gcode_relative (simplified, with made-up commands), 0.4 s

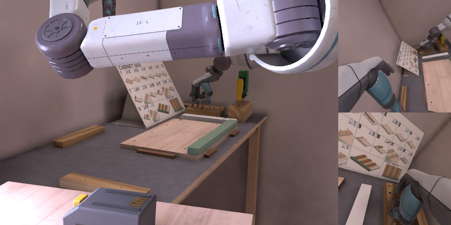R 933 -297 910, 0 0 -100, 99 11 0, 5, tips 24 40 133, 27 77 136, 9 55 93. L 733 279 1313, 0 0 -100, -87 49 0, 119, tips 21 14 152, 30 -130 154, 6 -130 154. Base. Camera -450 855 1259, 80 -56 -21, -57 -82 0

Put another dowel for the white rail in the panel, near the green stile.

T1 G91 G1 X0.4 Y-0.1 Z-16.9
